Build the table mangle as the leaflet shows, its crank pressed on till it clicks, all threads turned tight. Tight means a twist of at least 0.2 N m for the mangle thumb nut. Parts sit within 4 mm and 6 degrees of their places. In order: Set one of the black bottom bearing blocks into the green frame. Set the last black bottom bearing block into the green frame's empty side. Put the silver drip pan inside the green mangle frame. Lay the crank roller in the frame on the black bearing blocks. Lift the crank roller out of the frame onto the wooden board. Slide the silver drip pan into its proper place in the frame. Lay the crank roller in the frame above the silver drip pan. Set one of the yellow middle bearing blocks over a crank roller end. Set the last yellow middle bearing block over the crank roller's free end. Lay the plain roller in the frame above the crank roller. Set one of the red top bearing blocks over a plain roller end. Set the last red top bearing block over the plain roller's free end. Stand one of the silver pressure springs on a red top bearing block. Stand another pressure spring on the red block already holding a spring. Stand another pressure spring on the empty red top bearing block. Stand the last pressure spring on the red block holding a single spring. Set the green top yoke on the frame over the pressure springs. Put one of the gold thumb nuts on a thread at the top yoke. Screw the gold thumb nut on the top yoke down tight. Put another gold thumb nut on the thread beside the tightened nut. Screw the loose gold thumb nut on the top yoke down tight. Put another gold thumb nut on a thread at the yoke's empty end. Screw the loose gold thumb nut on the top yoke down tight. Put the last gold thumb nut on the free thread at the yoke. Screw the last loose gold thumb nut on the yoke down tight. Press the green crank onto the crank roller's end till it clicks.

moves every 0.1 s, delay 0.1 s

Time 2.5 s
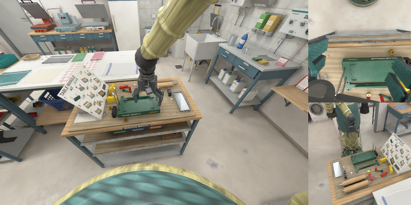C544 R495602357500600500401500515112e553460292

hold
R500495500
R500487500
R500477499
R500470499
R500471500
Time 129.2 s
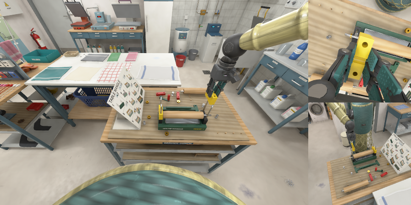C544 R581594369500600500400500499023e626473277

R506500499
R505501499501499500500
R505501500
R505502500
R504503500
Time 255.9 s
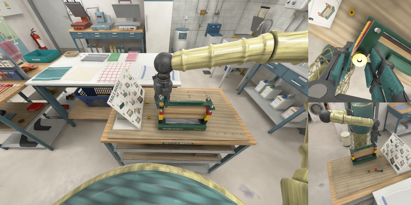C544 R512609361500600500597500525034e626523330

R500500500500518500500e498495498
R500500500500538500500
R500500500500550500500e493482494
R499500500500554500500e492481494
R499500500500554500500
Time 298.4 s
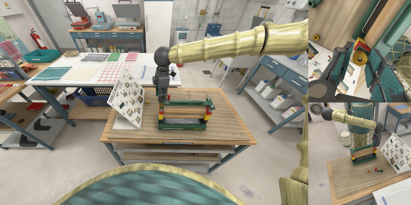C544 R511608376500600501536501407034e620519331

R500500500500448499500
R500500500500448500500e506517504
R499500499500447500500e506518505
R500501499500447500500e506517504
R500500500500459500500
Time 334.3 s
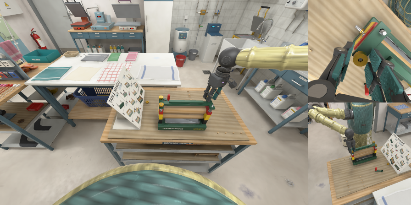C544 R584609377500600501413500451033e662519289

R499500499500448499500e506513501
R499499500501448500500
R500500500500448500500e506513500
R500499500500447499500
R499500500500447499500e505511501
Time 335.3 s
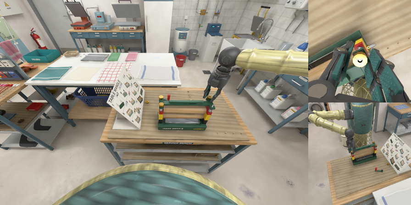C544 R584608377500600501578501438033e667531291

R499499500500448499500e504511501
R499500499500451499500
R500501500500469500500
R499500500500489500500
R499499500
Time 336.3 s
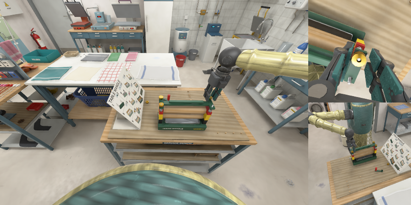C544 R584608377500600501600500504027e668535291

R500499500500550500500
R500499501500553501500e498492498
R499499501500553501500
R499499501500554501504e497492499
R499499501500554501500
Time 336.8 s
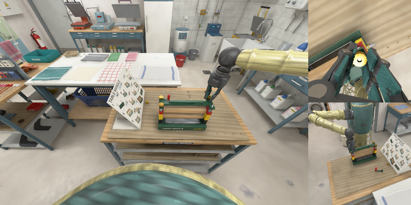C544 R584608377500600501563501422022e667531291

R499499501500553501500e497491498
R499499501500553500500
R499499501500554500500e496489499
R499499501500554501500
R499499501500553501500e496490499
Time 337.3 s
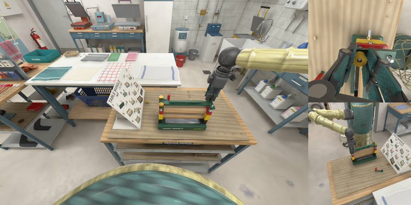C544 R584608377500600501468501405022e665525290

R499499501500553500500
R499499501500554500500e495488499
R499499501500554501500
R499499501500553501500e494487498
R499499501500553501500
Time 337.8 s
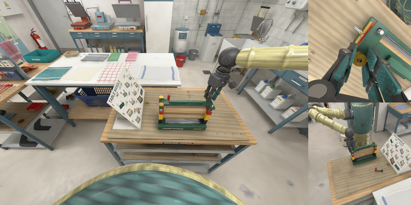C544 R584609377500600501403500475022e662519289

R499499501500554501500e493486498
R499499501500553501500
R499499501500553501500e491484499
R499499501500554501500e490484499
R499499501500554501500e489483498
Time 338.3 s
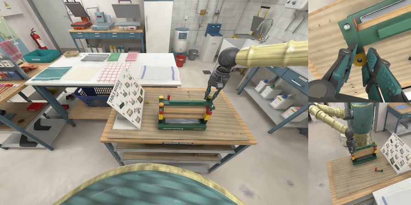C544 R584609377500600501426500567022e657511289

R500498501500553501500e487481498
R499498501500554500500e486479499
R499498501500556500500
R499498501500556500500e481476499
R499498501500554500500
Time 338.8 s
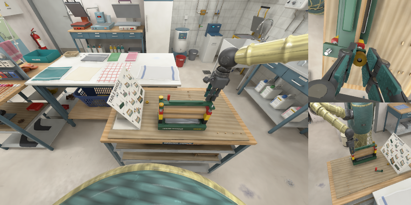C544 R584609377500600501518499598022e650500288

R499498501500537500500e486484499
R499498501500516500500
hold
hold
R499498501500476500512
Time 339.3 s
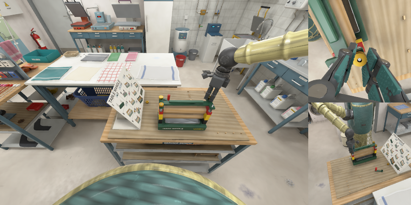C544 R584609377500600501559499581022e644494288

R499498501500453500500e519521500
R500499501500443500500e523526499
R501501500501443500500e520525500
R500500499501445499500e518523500
R499499499500446499500
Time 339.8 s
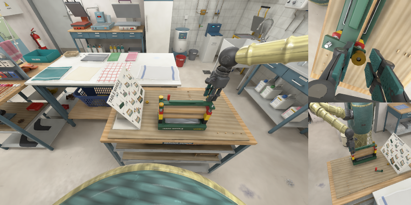C544 R584608377500600501477499597034e652503288

R499500500500446499500e513520501
R499501500500446500500
R500500500500447500500e511518501
R500499500500447499500
R499500500500447499500e509516501
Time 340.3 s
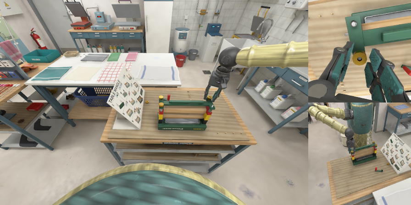C544 R584608377500600501406499533034e659513289

R499500500500447499500
R500500500500447500500e508516501
R499500500500446500500
R499500499501447499500e507514500
R499499500501447499500
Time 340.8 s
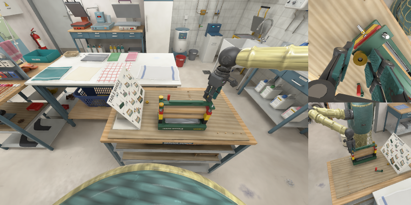C544 R584608377500600501421500439034e663521290

R499500500500447500500e506513501
R500500500500446500500
R500500500500446499500e505512501
R499500500500447499500
R499500500500447499500e505512501
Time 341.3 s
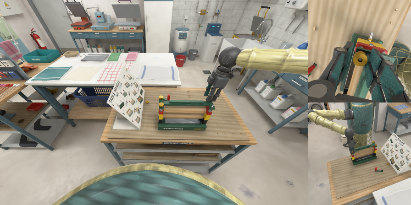C544 R584608377500600501508501400034e666527290

R499499500501447500500
R500500499500447500500e504510500
R500500499500448499500
R499500500500448499500e504511501
R499499501500449500500
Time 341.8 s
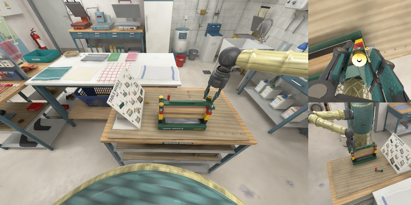C544 R584608377500600501588500452034e667532290

R500500500500450500500
R500500500501464500500
R499500500500484499500
hold
R499500500500500500500
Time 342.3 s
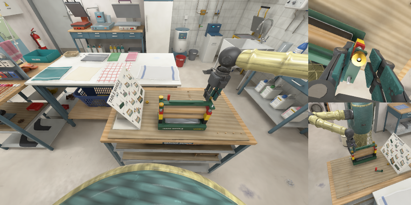C544 R584608377500600501599500511034e668535291

R499500500500501500481
R500499499500516500500e501501499
R499499500500536501500
R500500501500548501500e499494498
R500500501500551500500
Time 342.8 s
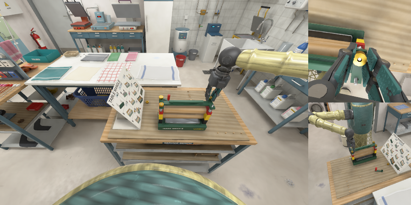C544 R584608377500600501597500477022e668535291

R499500501500552500500e498492499
R499500501500553501504
R500500501500553501500e498492498
R500500501500554500500
R499500501500554500500e497491499
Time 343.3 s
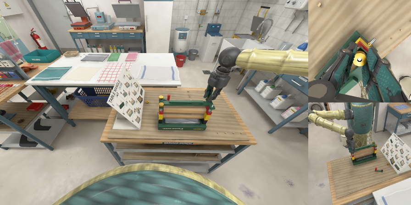C544 R584608377500600501536501407022e667530290

R499500501500554500500
R499500501500554501500e496490499
R499500501500554501500
R499500501500554501500e495489499
R499500501500554501500e495490499
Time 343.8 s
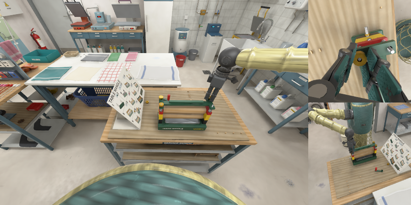C544 R584608377500600501441501419022e664524290

R499500501500554501500
R499500501500554501500e494487499
R499500501500554501500
R499500501500554501500e494487499
R499500501500554501500
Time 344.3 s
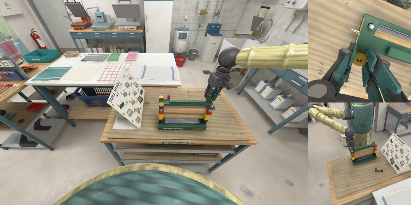C544 R584609377500600501400500505022e661517289

R499500501500554501500e492486498
R499500501500554501500
R499500501500554501500e491484498
R499500501500554501500
R499500501500554501500e489482498
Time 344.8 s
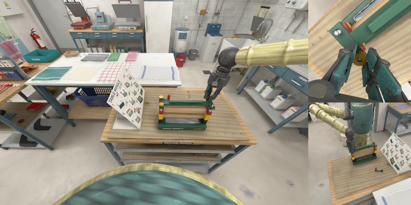C544 R584608377500600501450500587022e656508289

R499500501500555501500
R499500501500556501500e484479499
R499500501500556501500e482478499
R499500501500546500500e484481500
R499500501500524500500
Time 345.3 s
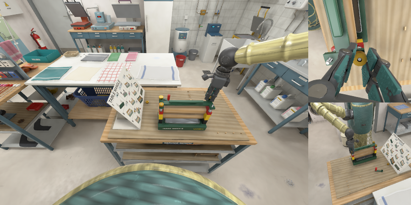C544 R584608377500600501548499588022e647497288

hold
hold
R500500500500500500500
hold
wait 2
R499500501500476500512e510511500
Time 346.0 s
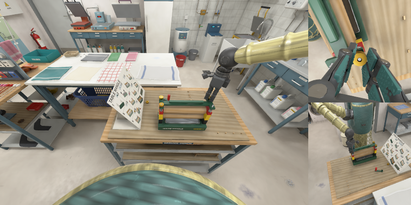C544 R585609377500600501559499581022e645495288

R499500501500453500500e518521500
R499500501500444500500e520524501
R500500500500444499500e519523500
R499500500501445499500
R499500499501446500500e514520500
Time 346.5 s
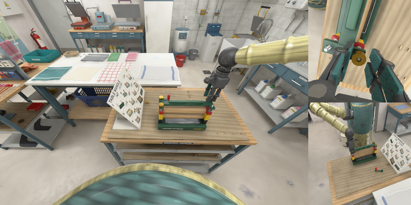C544 R584609377500600501487499599034e653504288

R499499500500446500500e514521500
R500500500500447499500
R500500500500447499500e510517501
R499499500500447499500
R499500499500447499500e509517502
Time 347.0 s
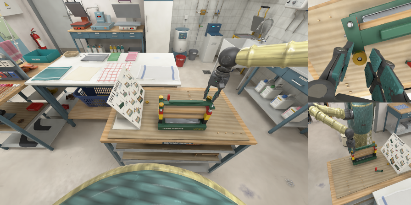C544 R584608377500600501410499543034e659514289

R499500500500446500500
R500501500500446500500e508515501
R500500500501447500500
R499500500501447499500e506514501
R499499500500447499500
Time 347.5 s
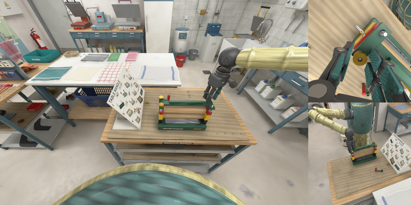C544 R584609377499600501415500447034e663522289

R499500500500447499500e505513502
R500500500500447499500
R500500499500447499500e505512501
R499499500500446500500
R499500500500446500500e504511501
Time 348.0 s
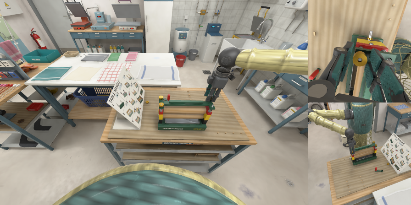C544 R584609377500600501497501400034e666528290

R500500500500447499500
R500500500501447499500e504510500
R499500500500448500500
R499500500500449500500e503510501
R499500500500449499500
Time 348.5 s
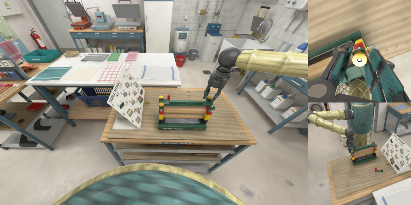C544 R584609377500600501582501443034e668533291

R499500499500449499500e503509501
R499499500500464500500
R500500500500485500500
hold
hold
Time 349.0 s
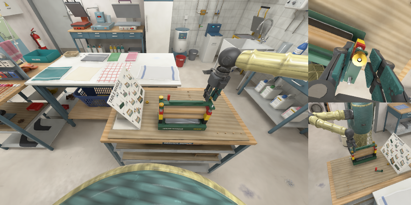C544 R584609377500600501600500510034e669537291

R499500500500522500481
R499500500500544501500e498494499
R499499500500553501500
R499499500500553500500e498493499
R499499501500553500500
